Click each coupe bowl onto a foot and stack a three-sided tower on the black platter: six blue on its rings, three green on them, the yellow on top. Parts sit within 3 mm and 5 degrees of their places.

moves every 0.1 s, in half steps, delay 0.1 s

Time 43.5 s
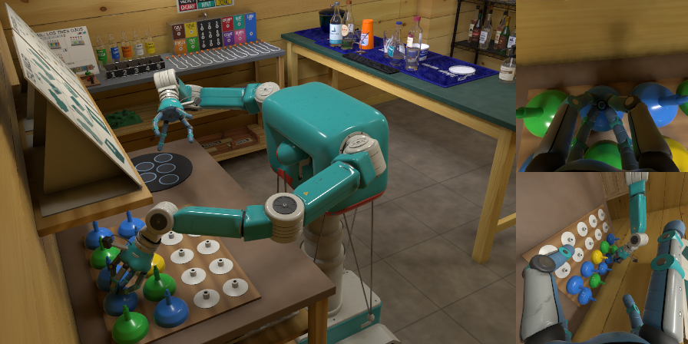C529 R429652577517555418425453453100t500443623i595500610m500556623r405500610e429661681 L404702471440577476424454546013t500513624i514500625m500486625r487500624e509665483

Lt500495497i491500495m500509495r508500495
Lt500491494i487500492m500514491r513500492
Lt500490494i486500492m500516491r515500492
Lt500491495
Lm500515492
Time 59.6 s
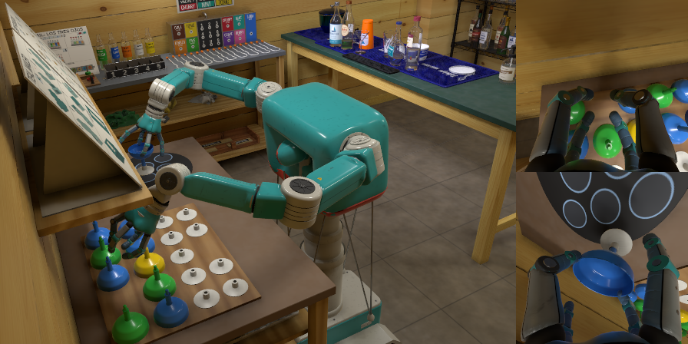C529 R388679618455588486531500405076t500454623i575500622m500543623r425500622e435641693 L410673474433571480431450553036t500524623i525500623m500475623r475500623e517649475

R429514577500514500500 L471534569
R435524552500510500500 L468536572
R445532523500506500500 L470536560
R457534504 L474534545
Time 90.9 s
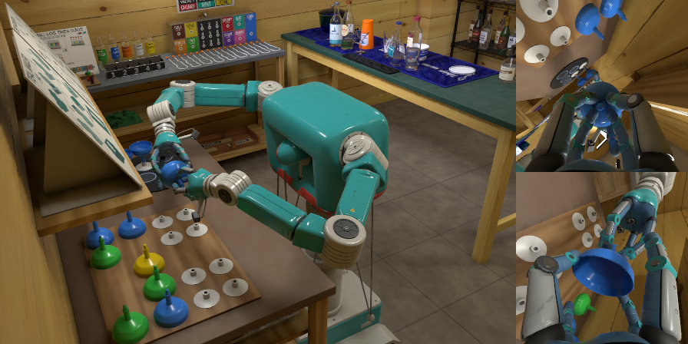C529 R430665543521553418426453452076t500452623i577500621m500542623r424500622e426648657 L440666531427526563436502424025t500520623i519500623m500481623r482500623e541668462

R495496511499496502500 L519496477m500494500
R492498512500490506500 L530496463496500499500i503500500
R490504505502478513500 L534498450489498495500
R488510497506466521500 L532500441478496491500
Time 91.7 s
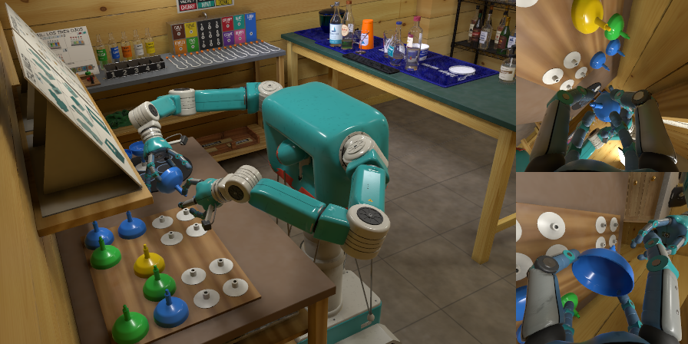C529 R426670542535567435466445424076t500452623i576500621m500541623r424500622e426651646 L448669510430554546437483424035t500525623i525500623m500476623r475500623e551658458

R495524474519458554500e526464420 L493520431430506481500
R495524474523462557500e532460428 L493520433430510483500
R495526475524468559500 L493524433432514484500
R499522477522474561500 L493520431433520486500
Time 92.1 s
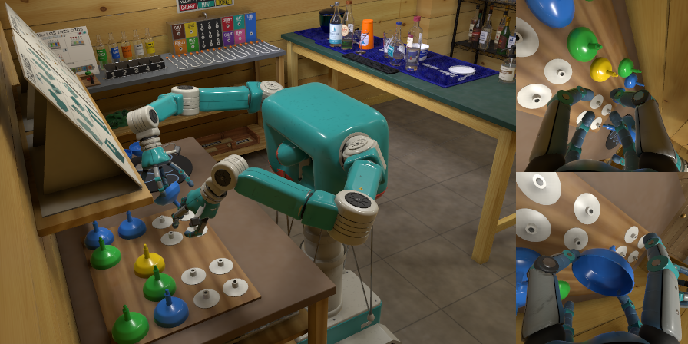C529 R424676536520589458514455412076t500452623i576500621m500541623r424500622e432643628 L445675494440579514429456445036t500525623i525500623m500476623r475500623e545650460

R503530484522482565500 L495526434435526487500
R503530488520486565500 L493524433437530488500
R506528493518490560500 L493524431438534490500
R505526497514494552500 L495524434440536491500
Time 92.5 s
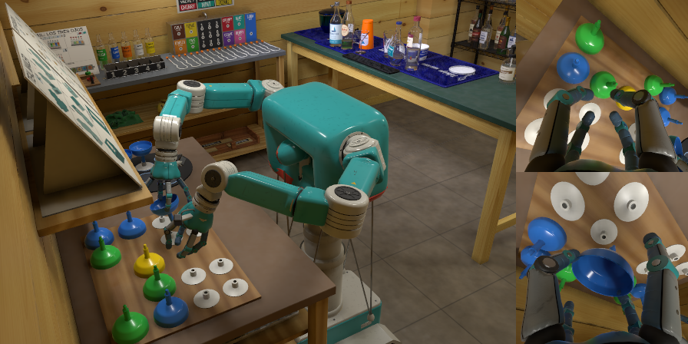C529 R423683533480595475541485410076t500452623i576500621m500541623r424500622e438636619 L444681478447583484418445486036t500525623i525500623m500476623r475500623e540647462

R506520500509496538500 L495524440448534491500
R504510501506498523500 L496520449459530492500
R502502501503500511500 L498512466473520494500
R502498501 L499504481483512495500
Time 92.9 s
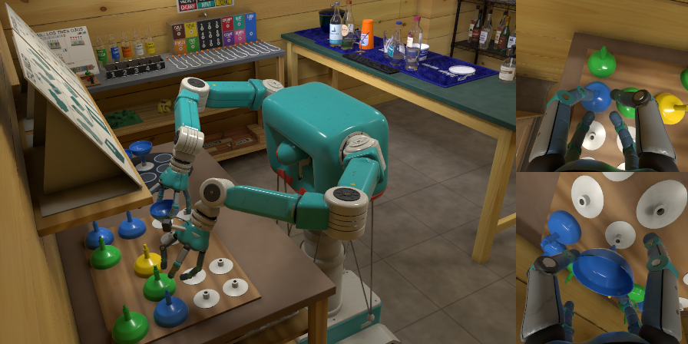C529 R423687533457588481545502411076t500452623i576500621m500541623r424500622e442634615 L442687465446578468416453526036t500525623i525500623m500476623r475500623e541648462

L500500492
L502496499498502501500
hold
L502496501
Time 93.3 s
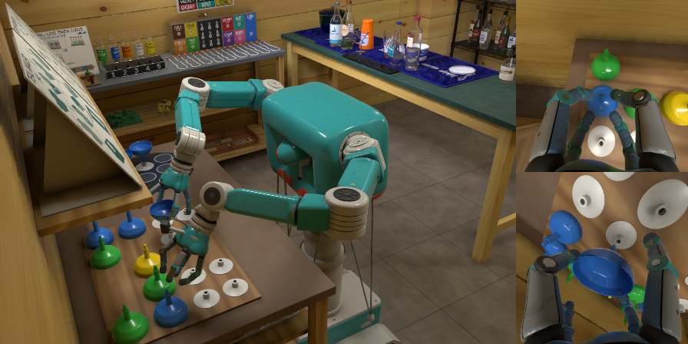C529 R423687533457588481545503411076t500452623i576500621m500541623r424500622e442633615 L442687463446577466417455532036t500525623i525500623m500476623r475500623e541648461

hold
hold
R505502504501500498500
R509508505
R509512505501500498500
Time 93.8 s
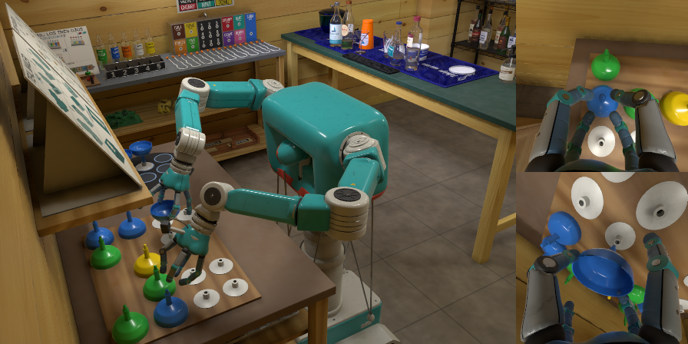C529 R423688534457589481545503411076t500452623i576500621m500541623r424500622e442634615 L442687463445577466417455532036t500525623i525500623m500476623r475500623e541648461

R508516502e500502500
R504516501
R502510501
R501504502
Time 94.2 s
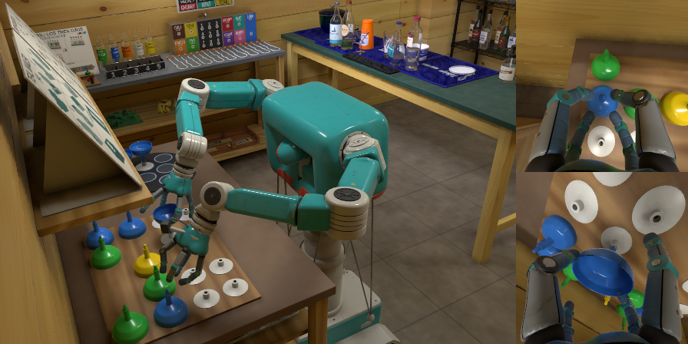C529 R424692534458589481545503411076t500452623i576500621m500541623r424500622e442635615 L442687463445577466417455532036t500525623i525500623m500476623r475500623e541648461

hold
hold
hold
R502500501t500505500m500492499
R502502501t500499500m500499500
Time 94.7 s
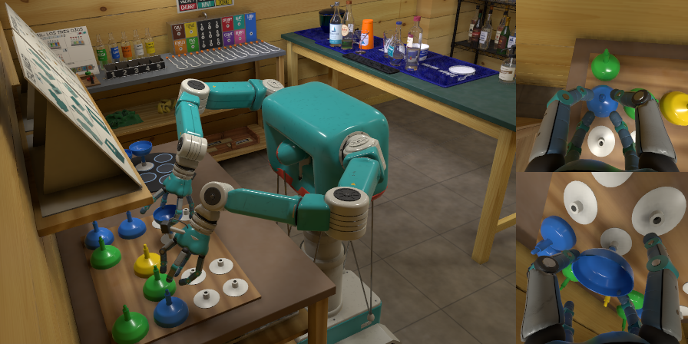C529 R424692534458589481545503411076t500452623i576500621m500541623r424500622e442635615 L442687463446577466417455532036t500525623i525500623m500476623r475500623e541648461

Rt500499500m500502500
R502498501498500499500t500498500m500503500
R501494504t500497501m500504500
R500488508496500501500t500492501i506500497m500510500r494500497
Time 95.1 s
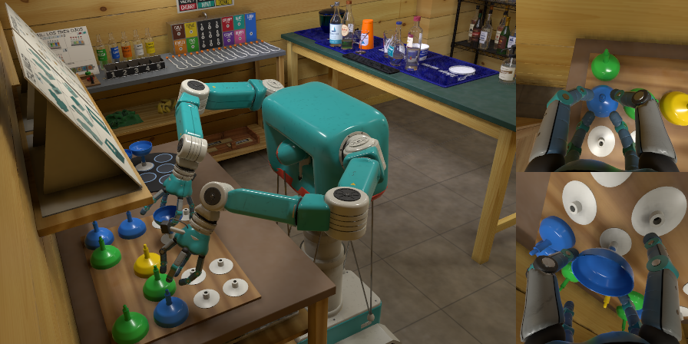C529 R424693534458589481545502411082t500449623i576500621m500544623r424500622e441635615 L442687463445577466417455532036t500525623i525500623m500476623r475500623e541648461

R499476510t500491500i513500493m500512500r488500493
R497468512t500494499i514500492r488500493
R488478528t500499499i511500492r489500493
R479496544t500502500i507500494r490500492
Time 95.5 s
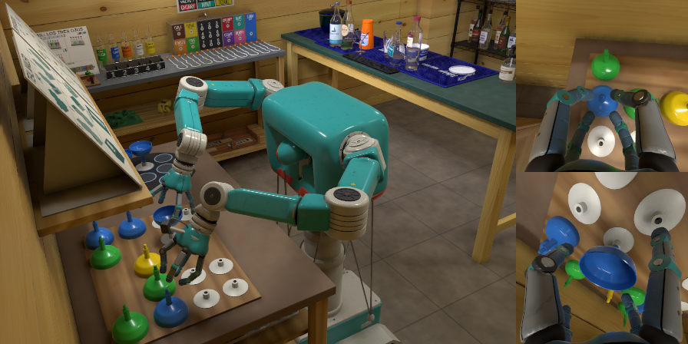C529 R423688536458588479545500411102t500441624i589500615m500555623r413500616e439633620 L442687463445577466417455532036t500525623i525500623m500476623r475500623e541648461

R476518551t500503500i503500497r492500494
R480536546i503500498
R487542530e485516523
R493540517i503500497r499500499e492512512
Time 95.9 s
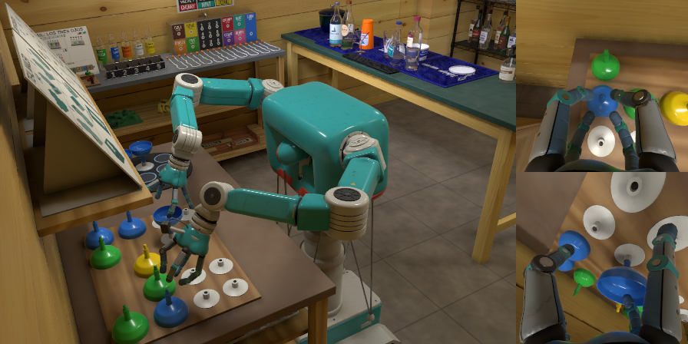C529 R419693546458588479545501411100t500443624i591500613m500556623r405500610e435634627 L442687463445577466417455532036t500525623i525500623m500476623r475500623e541648461

R497540512i504500496
R497542512
R499538510
hold
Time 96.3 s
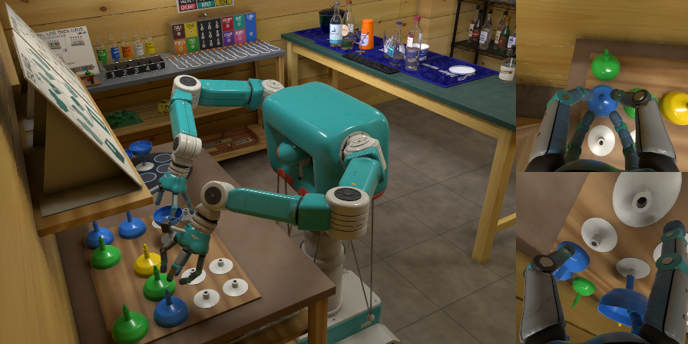C529 R417699548457587477545498411103t500444623i595500609m500560622r404500609e433637630 L442687463445576466417455532036t500525623i525500623m500476623r475500623e541648461

Rm500494503
R503528503m500494503
R504522501m500493503
R506492495m500492504
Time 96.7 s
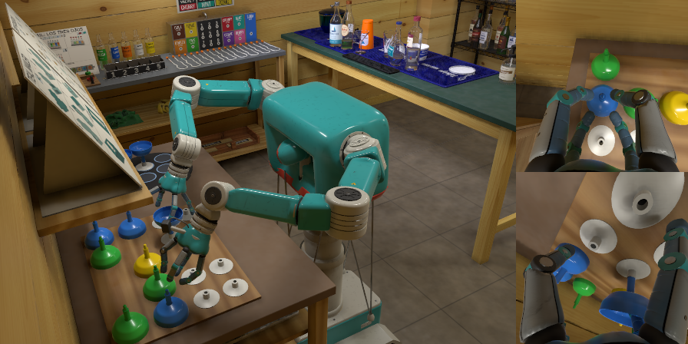C529 R417700549458587475544495411104t500444623i596500608m500561621r404500609e432638631 L442687463445576466417455532036t500525623i525500623m500476623r475500623e541648461

R511458484m500492504
R517438470m500493503
R524436461m500500499
R526464454
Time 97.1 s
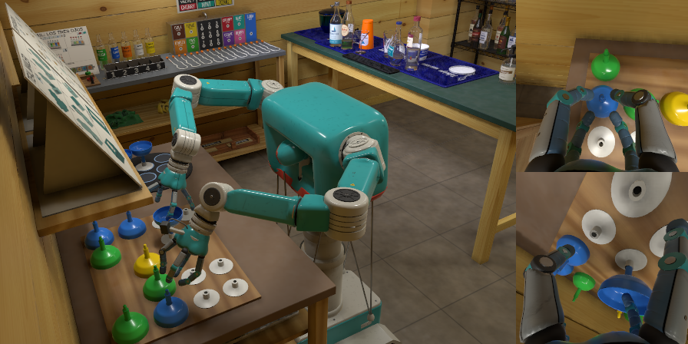C529 R419693545458588479545499411097t500444623i596500608m500554625r404500609e435634627 L442687463446577466417455532036t500525623i525500623m500476623r475500623e541648461

R526488449m500503498
R521510465
R510522486t500504500m500497500
R502520499499502502500t500513500m500488500e502508492
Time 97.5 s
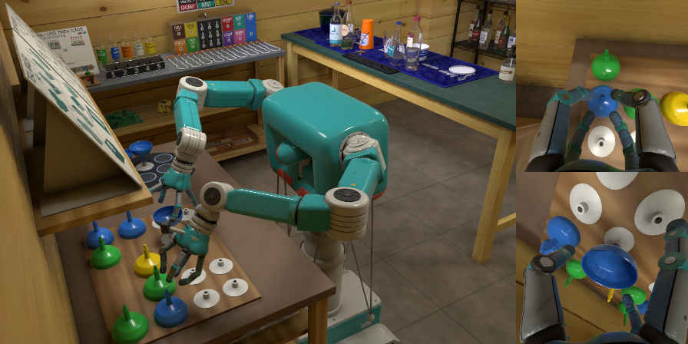C529 R424690535458588480545501411099t500444623i596500608m500556623r404500609e440635617 L442687463445577466417455532036t500525623i525500623m500476623r475500623e541648461

R502510501e503498497
R504502499500502500500m500489500 Le500494500
Rt500493500m500499500
Rt500497500i499500501m500494500r501500501
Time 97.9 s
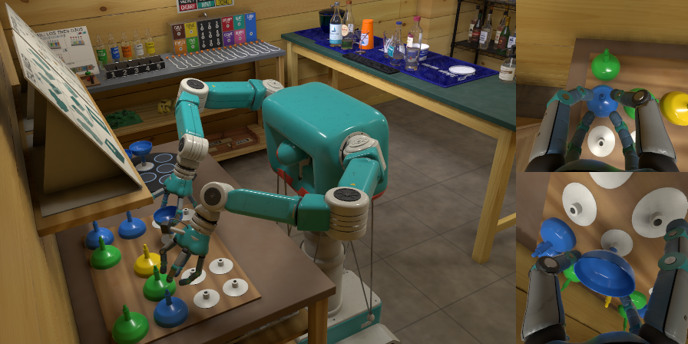C529 R424693535457588480543501410080t500453624i596500608m500547623r404500609e441635616 L442687463445577466417455532036t500525623i525500623m500476623r475500623e541647461

Rt500503500i497500503m500490499r505500504
R500488500t500510499i495500504m500484498
R499478502t500510499i495500504r505500504
R497464512500502500500t500511499i495500504m500485498r505500504
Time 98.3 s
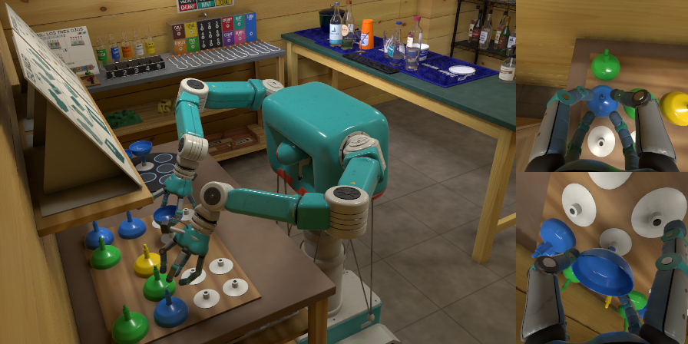C529 R424692535457588480543501410078t500451624i594500611m500543623r407500612e441635616 L442687463446577466417455532036t500525623i525500623m500476623r475500623e541647461

R493458525500506500500t500511499i495500504m500484497r505500504
R481460549499516502500i494500504r506500504
R472468573500524500500i494500504r506500504
R460480599500532500500i494500504r506500504
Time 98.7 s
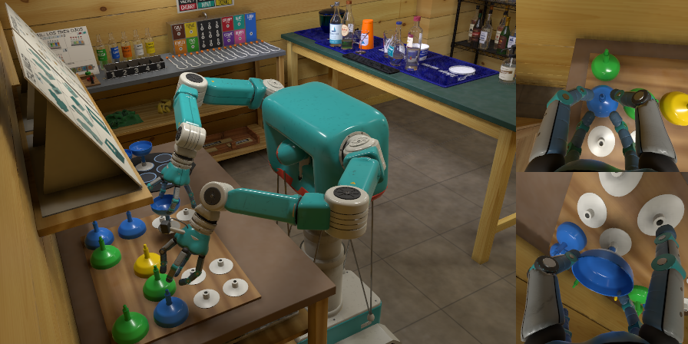C529 R421684543455588484535501406076t500452623i587500616m500542623r414500616e438629624 L442687463445577466417455532036t500525623i525500623m500476623r475500623e541647461

R455492618500538500500i494500503r506500503e471482585
R453498624500540500500i494500503e476482589
R451496621500540500500i495500503e482486589
R451496623502540501500i495500502r504500502e486492588
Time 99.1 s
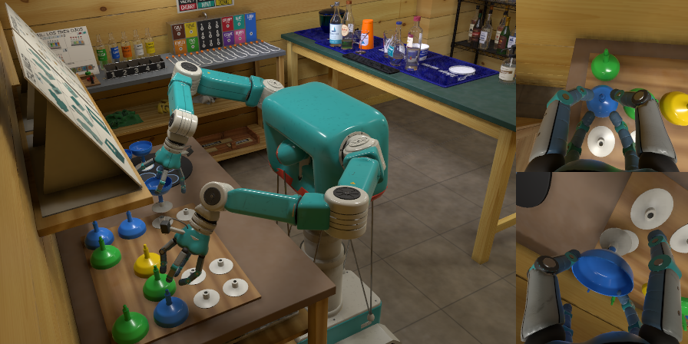C529 R412683565453588495511500401076t500452623i580500619m500542623r420500620e433626639 L442687463446577466417455532036t500525623i525500623m500476623r475500623e541647461

R451496623502538499500e491496587
R451496623500538500500e495498588
R451496621500540500500e500500584
R451496621502540501500e505502581
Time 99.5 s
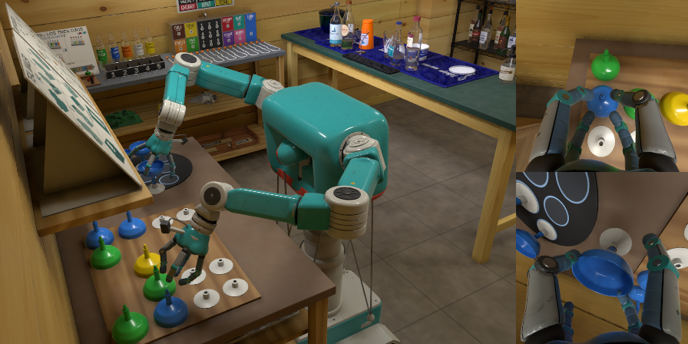C529 R401683593454588509482500402076t500452623i575500622m500542623r424500622e431625659 L442687463445577466417455532036t500525623i525500623m500476623r475500623e541647461

R452498619502538501500e510502578
R457500608500534500500
R464502592500530500500
R475504563500522500500
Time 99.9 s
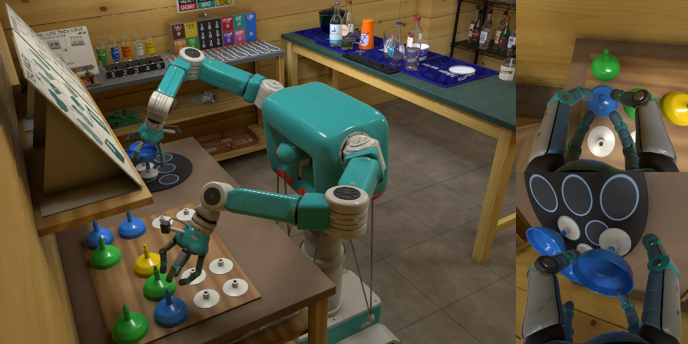C529 R392683620458588521454500411076t500452623i575500622m500542623r424500622e433625676 L442687463446577466417455532036t500525623i525500623m500476623r475500623e541647461

R485504535500512500500
R495502515
R501498504502502501500
hold
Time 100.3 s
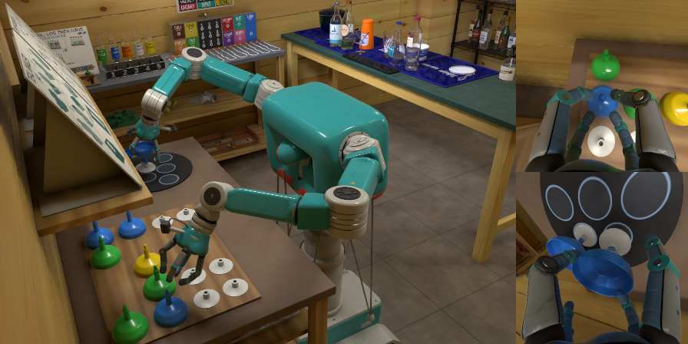C529 R388685629461589526445500417076t500452623i575500622m500542623r424500622e434627682 L442687463446577466417455532036t500525623i525500623m500476623r475500623e541647461

hold
hold
R499506502 L500506500
R496516501 L496516499
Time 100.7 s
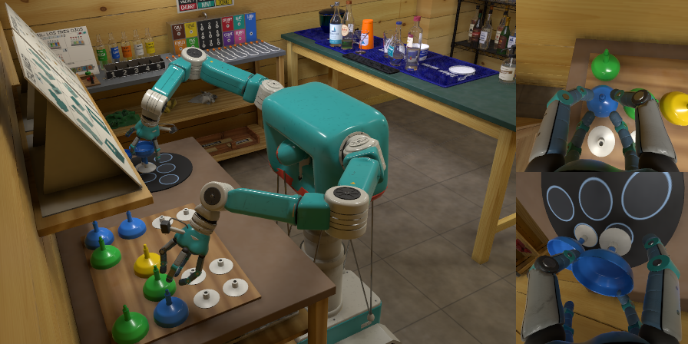C529 R388685629461588527444501417076t500452623i575500622m500542623r424500622e434627681 L442687463446577466417455532036t500525623i525500623m500476623r475500623e541647461

R494526500498500499500 L492528498
R492532498 L491536495
R494528500 L491538495
R498520501 L490536493
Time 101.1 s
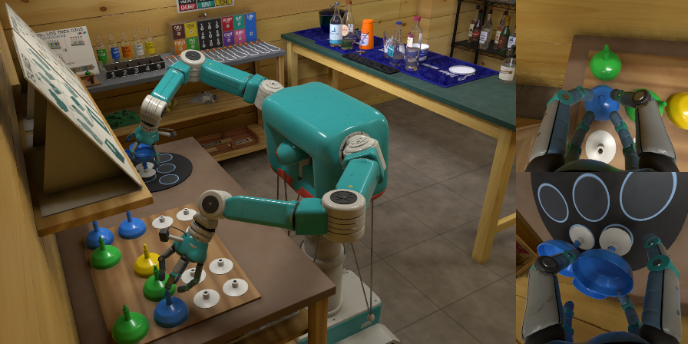C529 R386691629461589526444500417076t500452623i575500622m500542623r424500622e433629681 L440693462446577466417455532036t500525623i525500623m500476623r475500623e540650462

R500510500 L490530493
R502504501 L493526496t500495500i497500500m500505500r504500500
R502500501 L497516497t500494500i496500500r505500500
L498506499t500494500m500506500r505500500
